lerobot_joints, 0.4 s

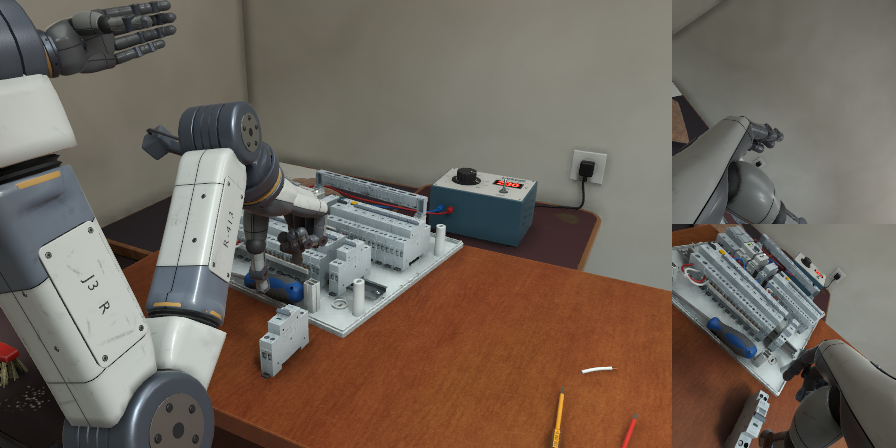R joints -1 20 -2 137 15 -96 16, 375 -194 125, 1 0 -100, 100 1 1, 39, tips 15 10 124, 15 84 125, 6 44 74, -10 40 66, -21 39 60. L joints 10 19 -15 137 8 -40 111, 466 56 394, 51 -84 17, -85 -52 -3, 96, tips 15 12 123, 21 -106 124, 4 -106 125, -13 -107 122, -28 -104 102. Torso joints 572. Camera -150 -567 473, 79 45 -41, 49 -87 0
{"right_j1.pos": -1.2, "right_j2.pos": 20.2, "right_j3.pos": -2.0, "right_j4.pos": 137.3, "right_j5.pos": 14.6, "right_j6.pos": -96.0, "right_j7.pos": 15.7, "right_grip.pos": 41, "right_thumb_x.pos": 14.7, "right_thumb_y.pos": 9.5, "right_thumb_z.pos": 124.0, "right_index_x.pos": 15.1, "right_index_y.pos": 84.2, "right_index_z.pos": 124.9, "right_middle_x.pos": 5.9, "right_middle_y.pos": 43.8, "right_middle_z.pos": 74.1, "right_ring_x.pos": -9.9, "right_ring_y.pos": 40.2, "right_ring_z.pos": 66.1, "right_little_x.pos": -21.5, "right_little_y.pos": 39.0, "right_little_z.pos": 59.7, "left_j1.pos": 9.8, "left_j2.pos": 19.2, "left_j3.pos": -14.9, "left_j4.pos": 137.0, "left_j5.pos": 8.1, "left_j6.pos": -40.4, "left_j7.pos": 110.6, "left_grip.pos": 100, "left_thumb_x.pos": 15.0, "left_thumb_y.pos": 12.0, "left_thumb_z.pos": 123.1, "left_index_x.pos": 21.1, "left_index_y.pos": -105.6, "left_index_z.pos": 124.2, "left_middle_x.pos": 3.9, "left_middle_y.pos": -106.2, "left_middle_z.pos": 125.3, "left_ring_x.pos": -12.6, "left_ring_y.pos": -106.9, "left_ring_z.pos": 121.5, "left_little_x.pos": -28.2, "left_little_y.pos": -104.4, "left_little_z.pos": 102.2, "t1.pos": 571.9}

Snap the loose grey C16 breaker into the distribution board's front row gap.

{"right_j1.pos": -9.0, "right_j2.pos": 20.0, "right_j3.pos": -1.5, "right_j4.pos": 133.5, "right_j5.pos": 12.8, "right_j6.pos": -84.8, "right_j7.pos": 14.3, "right_grip.pos": 40, "right_thumb_x.pos": 14.7, "right_thumb_y.pos": 9.5, "right_thumb_z.pos": 124.0, "right_index_x.pos": 15.1, "right_index_y.pos": 83.2, "right_index_z.pos": 124.9, "right_middle_x.pos": 5.9, "right_middle_y.pos": 43.9, "right_middle_z.pos": 74.7, "right_ring_x.pos": -10.0, "right_ring_y.pos": 39.9, "right_ring_z.pos": 66.3, "right_little_x.pos": -21.2, "right_little_y.pos": 39.0, "right_little_z.pos": 59.7, "left_j1.pos": 9.8, "left_j2.pos": 19.2, "left_j3.pos": -14.9, "left_j4.pos": 137.0, "left_j5.pos": 8.1, "left_j6.pos": -40.4, "left_j7.pos": 110.6, "left_grip.pos": 100, "left_thumb_x.pos": 15.0, "left_thumb_y.pos": 12.0, "left_thumb_z.pos": 123.1, "left_index_x.pos": 21.1, "left_index_y.pos": -105.6, "left_index_z.pos": 124.2, "left_middle_x.pos": 3.9, "left_middle_y.pos": -106.2, "left_middle_z.pos": 125.3, "left_ring_x.pos": -12.6, "left_ring_y.pos": -106.9, "left_ring_z.pos": 121.5, "left_little_x.pos": -28.2, "left_little_y.pos": -104.4, "left_little_z.pos": 102.2, "t1.pos": 571.9}
